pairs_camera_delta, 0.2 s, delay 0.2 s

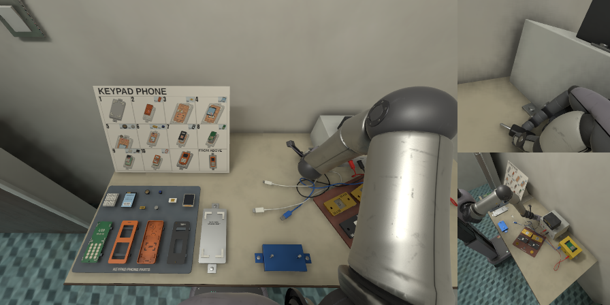R 297 8 718, -12 9 99, 90 -42 15, 0, tips 15 29 104, 14 46 105, 6 37 58, -8 34 52. Base. Camera 586, 0 -61 -79

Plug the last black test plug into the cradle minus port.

position x=-6 y=+4 z=-1 rotation rx=-1.6 ry=-1.8 rz=+2.8 thumb thumb_x=+0 thumb_y=+12 thumb_z=-4 index index_x=+2 index_y=-12 index_z=-5 middle middle_x=+0 middle_y=+0 middle_z=-3 ring ring_x=+0 ring_y=+0 ring_z=-2
